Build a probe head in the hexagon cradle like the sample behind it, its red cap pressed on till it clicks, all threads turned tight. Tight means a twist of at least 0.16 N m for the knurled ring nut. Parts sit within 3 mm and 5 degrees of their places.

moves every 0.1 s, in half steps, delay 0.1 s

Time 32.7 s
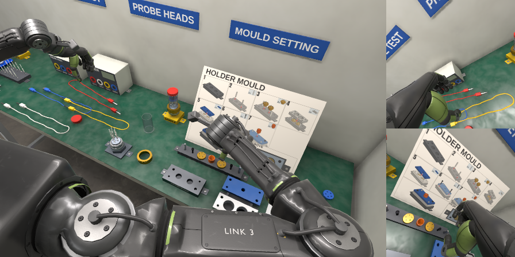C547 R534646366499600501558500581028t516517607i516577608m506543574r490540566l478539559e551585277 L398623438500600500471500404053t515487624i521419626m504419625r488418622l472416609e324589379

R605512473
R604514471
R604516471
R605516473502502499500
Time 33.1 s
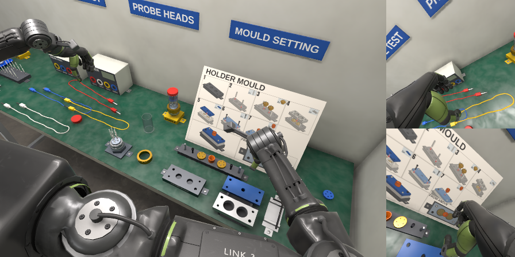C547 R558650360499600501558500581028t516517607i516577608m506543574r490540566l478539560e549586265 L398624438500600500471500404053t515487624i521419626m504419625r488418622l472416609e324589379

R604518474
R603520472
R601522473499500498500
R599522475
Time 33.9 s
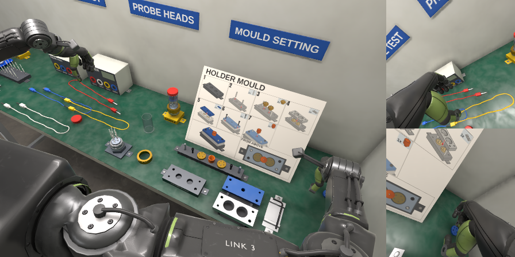C547 R603662349499600500559500581028t516517607i516577608m506543574r490540566l478539560e550587268 L398623438500600500471500404053t515487624i521419626m504419625r488418622l472416609e324589379

R574546480e501530565
R549544486
R525538490
R509522496
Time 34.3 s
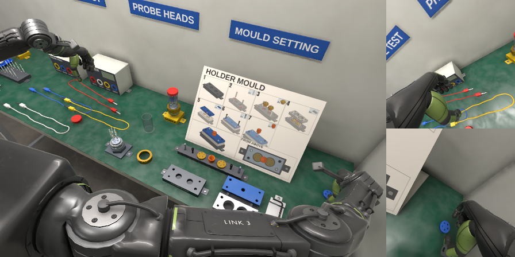C547 R617672346500600500560500580028t516517607i516577608m506543574r490540566l478539560e550592281 L398623438500600500471500404053t515487624i521419626m504419625r488418622l472416609e324589379

hold
hold
R496496498
R497498500
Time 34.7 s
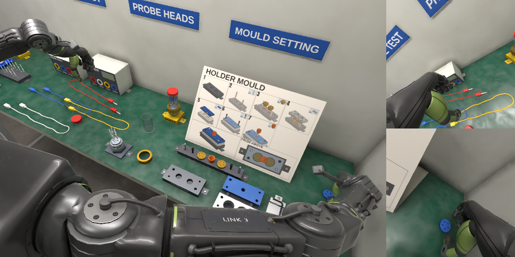C547 R618674346500600500560500580028t516517607i516577608m506543574r490540566l478539560e550595284 L398624438500600500471500404053t515487624i521419626m504419625r488418622l472416609e324589379

R497502502
R495504503
R497506502
R497508502
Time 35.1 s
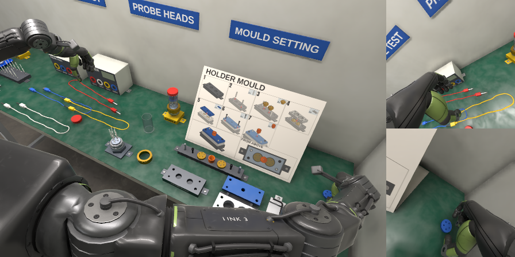C547 R618675346500600500560500580028t516517607i516577608m506543574r490540566l478539560e550596284 L398624438500600500471500404053t515487624i521419626m504419625r488418622l472416609e324589379

R497508502
R498508501
R497508500
R497508500
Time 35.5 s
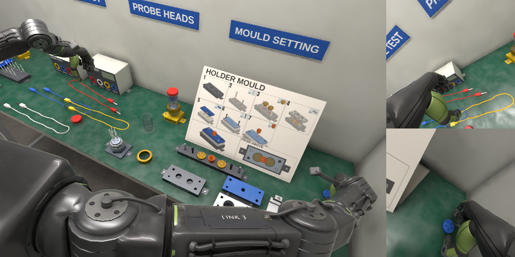C547 R618678347500600500560500580028t516517607i516577608m506543574r490540566l478539560e549598286 L398624438500600500471500404053t515487624i521419626m504419625r488418622l472416609e324589379

R497506500
R496508498
R498506497
R499504498
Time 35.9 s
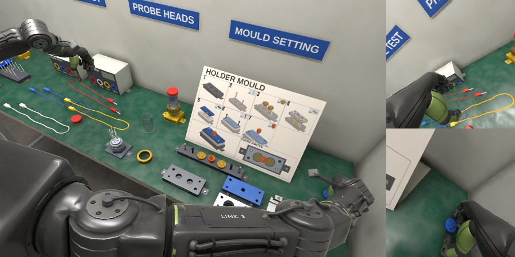C547 R618680347500600500560500580028t516517607i516577608m506543574r490540566l478539560e549599287 L398624438500600500471500404053t515487624i521419626m504419625r488418622l472416609e324589379

R497504500
R497496500
hold
hold
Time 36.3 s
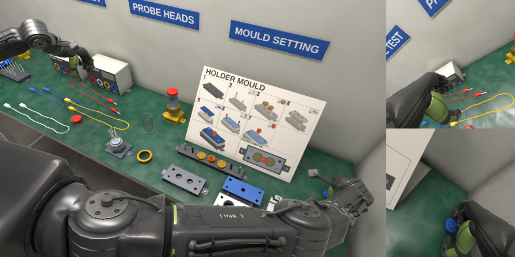C547 R618680347500600500560500580028t516517607i516577608m506543574r490540566l478539560e549600288 L398624438500600500471500404053t515487624i521419626m504419625r488418622l472416609e324589379

hold
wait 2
Rt502512500i502488500
hold
Rt501506500i500497500
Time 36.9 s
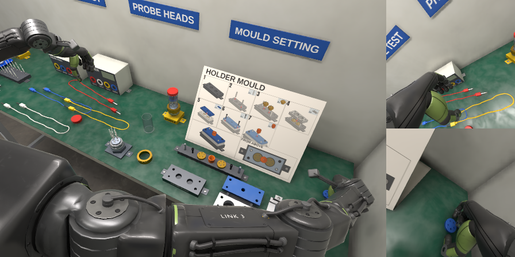C547 R618680347500600500560500580024t516519607i516574608m506543574r490540566l478539560e549600288 L398624438500600500471500404053t515487624i521419626m504419625r488418622l472416609e324589379

Rt500499499i500501499m500500499r500500499l501500499
Rt500500498i500499498m500500497r500500497l501500497
Rt500501498i501496498
R497498500t500503499m500500497r500500497l501500497
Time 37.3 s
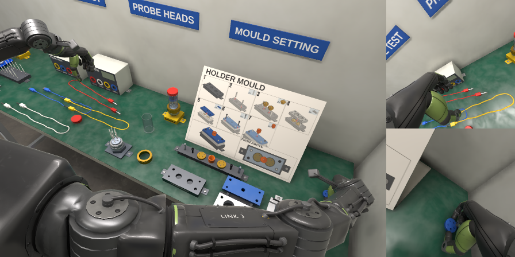C547 R618680347500600500560500580018t517524606i517570607m506544573r490540565l479539558e549600288 L398624438500600500471500404053t515487624i521419626m504419625r488418622l472416609e324589379

R496500498i500497500m500500497r500500497l501500498
Rt500503500i500497500m500500497l500500498
R498500497m500500497r500500497l500500498
Ri500496499m500500497l500501498
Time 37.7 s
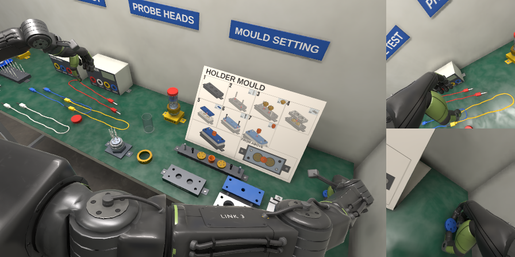C547 R618681347500600501560500580017t517524606i517569607m506544569r490540561l479539555e549600287 L398624438500600500471500404053t515487624i521419626m504419625r488418622l472416609e324589379

Rt500503499m500500497r500501498
hold
R497500500m500501498r500501499l500501499
hold
hold
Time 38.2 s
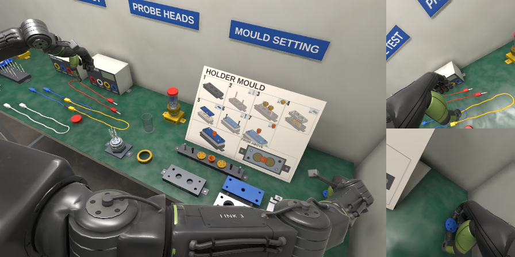C547 R618681347500600501560500580017t517525606i517569607m506544564r490541558l479541553e549600288 L398624438500600500471500404053t515487624i521419626m504419625r488418622l472416609e324589379

Rr499501499
hold
hold
R499498498
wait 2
R497488500
R496476498
R490462500
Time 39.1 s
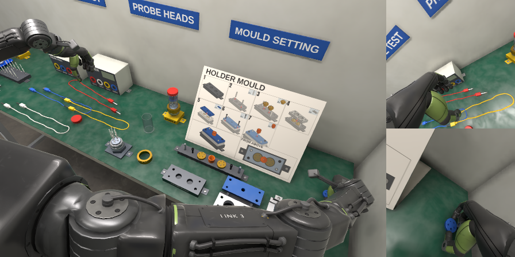C547 R618680347500600500560500580017t517525606i517569607m506545564r490542558l478541552e549600287 L398624438500600500471500404053t515487624i521419626m504419625r488418622l472416609e324589379

R484454501500498500500
R472452505500496500500
R457452508500496500500
R443452513500496500500
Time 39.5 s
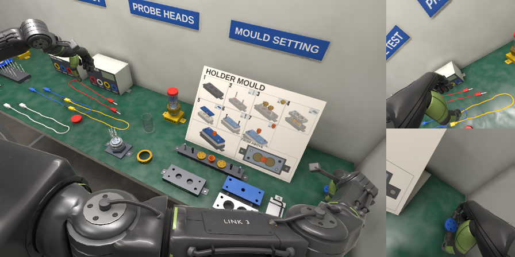C547 R615672348500600500559500581017t517525606i517569607m506545564r490542558l478541552e550593281 L398623438500600500471500404053t515487624i521419626m504419625r488418622l472416609e324589379

R431454514500494500500
R419456517498494501500
R409458520498494501500
R404462523500494500500
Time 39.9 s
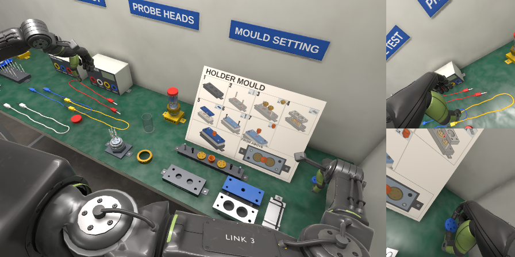C547 R598661352500600500555500584017t517525606i517569607m506545564r490542558l478541552e550587268 L398623438500600500471500404053t515487624i521419626m504419625r488418622l472416609e324589379

R401466523500494500500
R397468523501494502500
R396472522500494503500
R397474523498492501500
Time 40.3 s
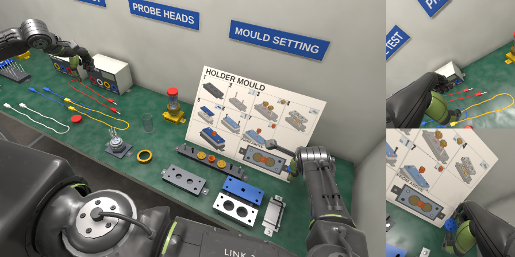C547 R579655356500600500552500586017t517525606i517569607m506545564r490542558l478541552e549586263 L398624438500600500471500404053t515487624i521419626m504419625r488418622l472416609e324589379

R395476524500492500500
R395478524500494500500
R395480524498494501500
R397480523498492501500
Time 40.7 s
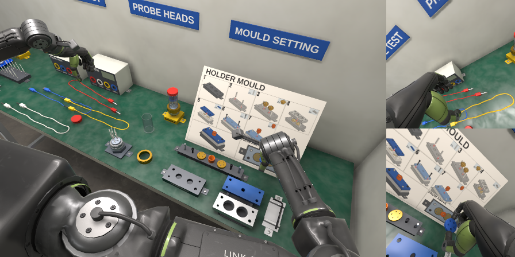C547 R554650362501600500547500588017t517525606i517569607m506545564r490542558l478541552e550586266 L398624438500600500471500404053t515487624i521419626m504419625r488418622l472416609e324589379

R394482523500492500500e506492540 Le498500501
R394484523501494502500e507492549
R395484524501494502500e507494559
R394488523498492501500e502496569
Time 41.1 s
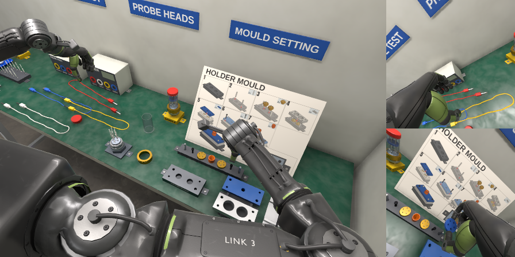C547 R534646366500600500543500590017t517525606i517569607m506545564r490542558l478541552e550585273 L398623438500600500471500404053t515487624i521419626m504419625r488418622l472416609e324589379

R395486524500492500500e498492577
R395486524500494500500e495492587
R394488523498494501500e489494593
R394490523498492501500e479496600
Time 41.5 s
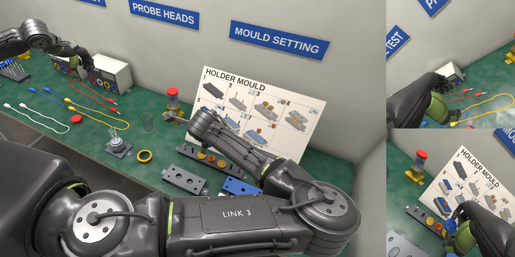C547 R509644372500600500538500593017t517525606i517569607m506545564r490542558l478541552e550583294 L398624438500600500471500404053t515487624i521419626m504419625r488418622l472416609e324590379

R394490523500492500500e473492602
R396492522500494500500
R394494523500494500500
R394496523501492502500
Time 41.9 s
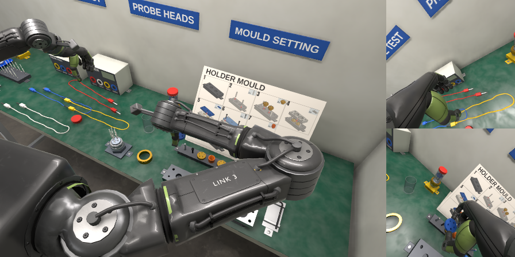C547 R489642377500600499533500594017t517525606i517569607m506545564r490542558l478541552e544582311 L398623438500600500471500404053t515487624i521419626m504419625r488418622l472416609e324589379

R394496523501492502500e435498596
R396498522500494500500 Le500500500
R397498521500494500500
R397498523501494502500
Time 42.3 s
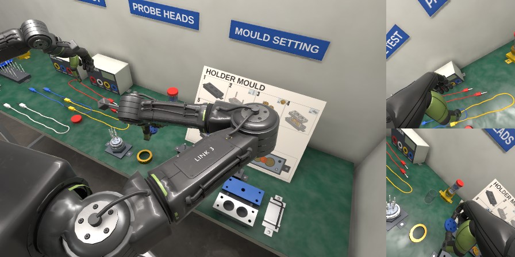C547 R466642382500600499528501596017t517525606i517569607m506545564r490542558l478541552e531582333 L398624438500600499471499404053t515487624i521419626m504419625r488418622l472416609e324590379

R398508522500494500500
R400508521500492500500
R408512518
R424516514501494502500
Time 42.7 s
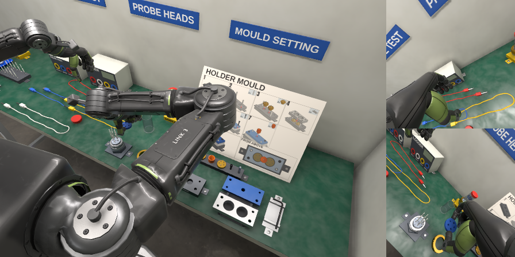C547 R441644388501600499523501597017t517525606i517569607m506545564r490542558l478541552e508585351 L398624438500600500471500404053t515487624i521419626m504419625r488418622l472416609e324589379

R445518509e450514523
R472514505e472504512
R491510501501498502500e486502505
R499504498e500504500
